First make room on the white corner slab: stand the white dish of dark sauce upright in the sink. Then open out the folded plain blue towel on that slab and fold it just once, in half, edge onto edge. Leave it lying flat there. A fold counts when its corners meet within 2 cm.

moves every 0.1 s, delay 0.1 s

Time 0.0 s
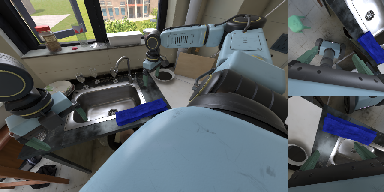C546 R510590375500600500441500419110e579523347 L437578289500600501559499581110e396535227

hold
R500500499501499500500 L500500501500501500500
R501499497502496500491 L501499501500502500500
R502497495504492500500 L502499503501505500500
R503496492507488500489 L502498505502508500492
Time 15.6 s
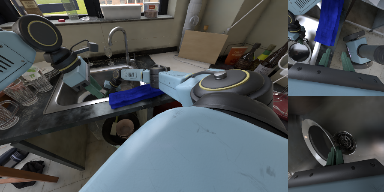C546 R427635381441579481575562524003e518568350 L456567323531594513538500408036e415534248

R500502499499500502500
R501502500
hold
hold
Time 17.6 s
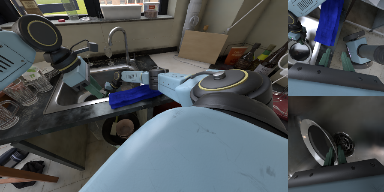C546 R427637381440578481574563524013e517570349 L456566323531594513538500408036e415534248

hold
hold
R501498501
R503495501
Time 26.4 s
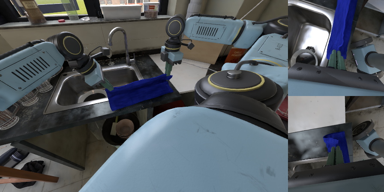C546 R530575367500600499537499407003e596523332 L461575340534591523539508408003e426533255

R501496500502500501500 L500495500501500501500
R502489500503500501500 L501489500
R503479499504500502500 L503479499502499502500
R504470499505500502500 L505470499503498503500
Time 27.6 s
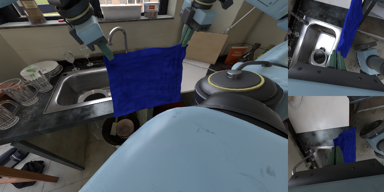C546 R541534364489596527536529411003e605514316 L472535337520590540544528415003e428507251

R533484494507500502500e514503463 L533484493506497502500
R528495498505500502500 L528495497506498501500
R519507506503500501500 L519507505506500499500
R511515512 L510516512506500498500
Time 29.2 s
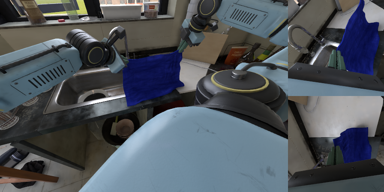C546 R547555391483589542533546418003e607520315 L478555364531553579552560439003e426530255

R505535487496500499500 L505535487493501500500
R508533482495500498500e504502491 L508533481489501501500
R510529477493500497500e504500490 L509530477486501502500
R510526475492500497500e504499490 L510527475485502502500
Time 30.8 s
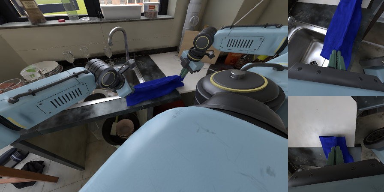C546 R554582375490596526536528411003e610519307 L485583347532577555548537420003e426538255

hold
R499502499498500500500 L500502497498500500500
R498506497497499499500 L500505494496500501500
R497511494496498498500 L499510489493500501500
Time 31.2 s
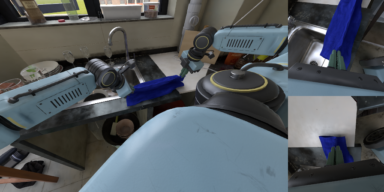C546 R554583375490596525536527411003e610519308 L485583347532578554548536420003e426538255

R496515492496497498500 L498514485490499501500
R495517492495497498500 L497516484490499501500
R495517493495497498500 L498516486491499501500
R497515495497498498500 L499515490493499501500e502500501
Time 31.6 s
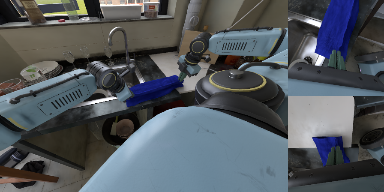C546 R552589372491598519540521411003e609519311 L484588341530584545548527417003e426539255

R499513497498499499500 L500513494496500501500
R500509499 L500508498
R500505500 L499506500
R500502500
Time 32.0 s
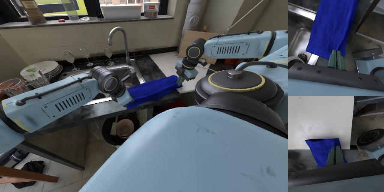C546 R551594371493599515542517411003e607519314 L484594339529587540549522415003e426539255

hold
hold
hold
hold
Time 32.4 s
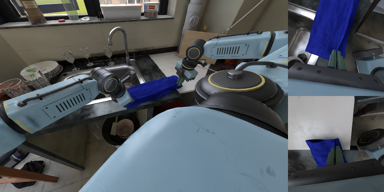C546 R551595371493599515542517411003e607519314 L484594339529587540549522415003e426540255

L500501499
R500501499 L499501498
L499500497
R501500499500500500512 L499500496500500500512
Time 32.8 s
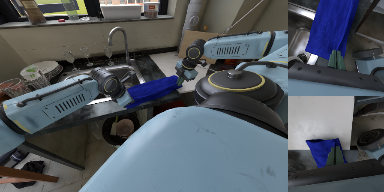C546 R551595371493599515542517411003e607519314 L484594338529587540548522415003e426540255

R501500499 L499500497
hold
hold
R500500500500500500505 L500500500499500500505
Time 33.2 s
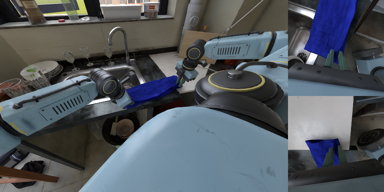C546 R551595370492599515542517411015e608519313 L483595337529587540548522415015e425540254

hold
L500500500
R500497500 L499497499
R500493499 L498493497
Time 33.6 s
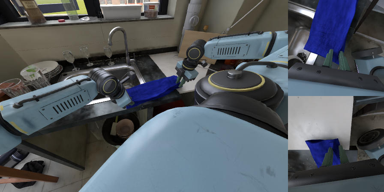C546 R551595370493599515542517411020e608519313 L483595337529587539548522415020e425540254

R500487498e503500494 L497488496
R501481498e503501493 L496483495
R501473498e503498492 L496475495
R501467498e502496493 L496468495
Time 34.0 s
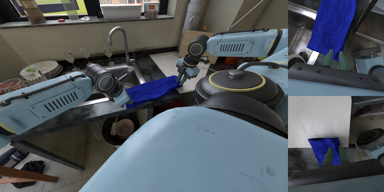C546 R551589370492598516542517411020e608519311 L482589335529587539549522415020e422537253

R501462498e502497494 L497463496
R500461499 L497461497
R500468500 L498469498
R500479500 L499480499
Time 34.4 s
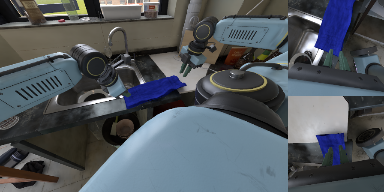C546 R552573369492598516542517411020e609518308 L480574333529587539548522415020e420529252

R500490500 L500489500
R500497500
hold
hold
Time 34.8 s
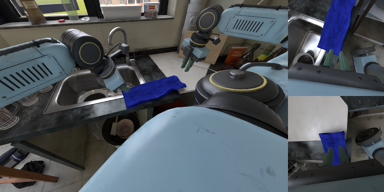C546 R552568369493599515542517411020e609517308 L480568333529587539548522415020e420526251

R501506499499500499500
R503514497497501499505
R505524495494503498500
R507532493492504497510
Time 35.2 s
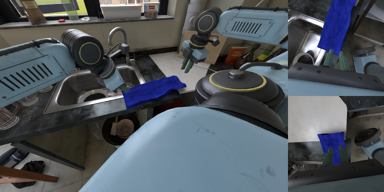C546 R552571368494599513542515410020e609517309 L480568333529587539548522415020e420526251

R507538492491504496500
R507539492491504496500
R506535493492503496500e495505513
R505530495494502497500
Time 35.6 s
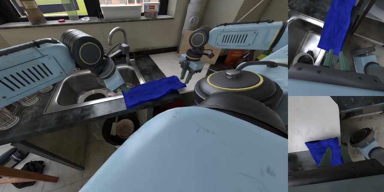C546 R555586365499600500536501407030e607516313 L480568333529587539548522415020e420526251

R503523498
R501517499499501500500
R500511499
R500507500
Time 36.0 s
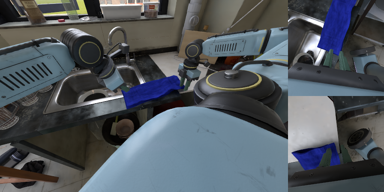C546 R557597364502600495534494406031e606518317 L480568333529587539548522415020e420526251

hold
hold
R500503501500500500492
R499503502499500500485
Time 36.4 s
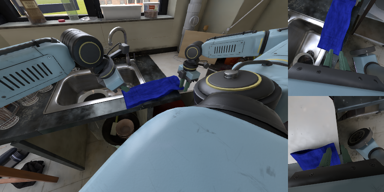C546 R557598364501600495534495406030e606518317 L480568333529587539548522415020e420526252

R499503502499500499500
R499502502499500499492
R499502503
R499501503500499500495
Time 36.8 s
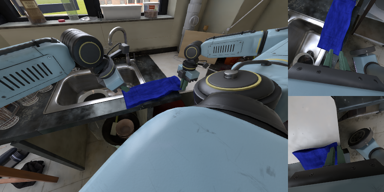C546 R556598365502600495534495406005e605518318 L480568333529587539548522415020e420526252

R499501503
R499501503
hold
hold
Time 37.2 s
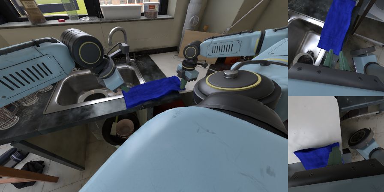C546 R556598366502600495534495406000e605518319 L480568333529587539548522415020e420526251

hold
R500497500
R500493500500500500510
R501490499503500501509
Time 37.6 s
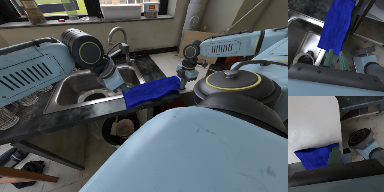C546 R556597366502600495534495406000e605518319 L480568333529587539548522415020e420526251

R501489498507500503513
R501489497510500504500
R500490497511500504517
R501493498510500504500e510502477
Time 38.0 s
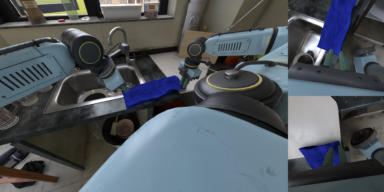C546 R556593365498600504534505406019e607517312 L480568333529587539548522415020e420526251

R501495498508500503500
R501497499
R500499500501500501500
hold
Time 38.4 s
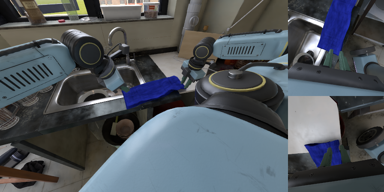C546 R556591364494599516534517407026e611517305 L480569333529587539548522415020e420526251

hold
R501503498
R501507497
R501511497
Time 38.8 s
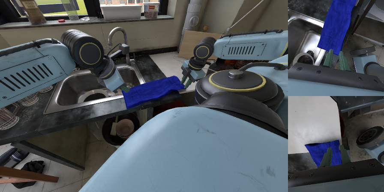C546 R557591364494599516534517407026e611517304 L480569333529587539548522415020e420526251

R501514497
R501514498
R501512499
R500509500
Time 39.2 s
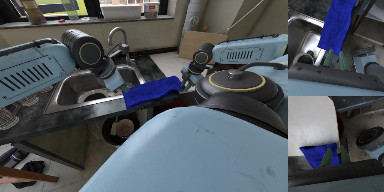C546 R557597363494599516534517407026e611518305 L480569333529587539548522415020e420526251

R500506500
hold
hold
R499501501500500499493
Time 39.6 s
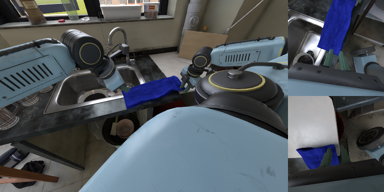C546 R557599363494598516534517407026e610518306 L480569333529587539548522415020e420526251

R499501502500500499487
R499501503500500500500
R500501503500500500495
R499501503
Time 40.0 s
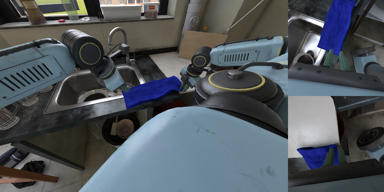C546 R557599364494598516534517407013e610518307 L480569333529587539548522415020e420526251

R499502503
R499502503
R499502503
hold
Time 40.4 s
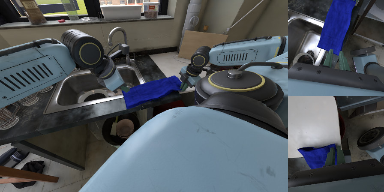C546 R556599365494598517534518408008e610518308 L480569333529587539548522415020e420526252

hold
R500502501
hold
hold
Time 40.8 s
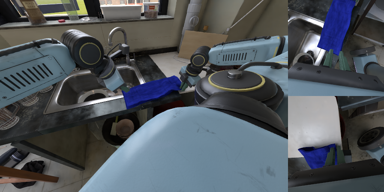C546 R556599365494598517534518408008e610518308 L480569333529587539548522415020e420526252

R500499501
R500497501
R500493501499500500495
R499489501
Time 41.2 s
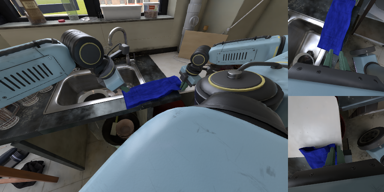C546 R556599365494598517534518408007e610518308 L480569333529587539548522415020e420526251

R498487504500500500500e500503500
R497485509
R495483513
R494482514
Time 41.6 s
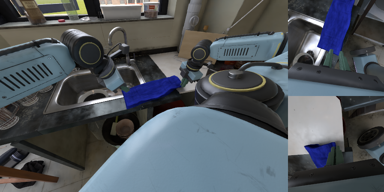C546 R555593367494599516534517407003e610518308 L480568333529587539548522415020e420526251

R494485516
R494490517
R495497514
R496503509
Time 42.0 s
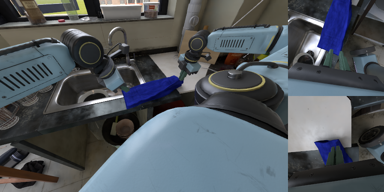C546 R553586374494599516534517407003e607519313 L480568333529587539548522415020e420526251

R500510501
R502514494
R503515491
R503514492
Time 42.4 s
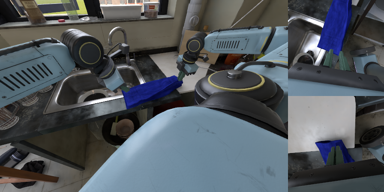C546 R552590375494599516534517407003e607519315 L480568333529587539548522415020e420526251

R502511494
R501507496
hold
hold
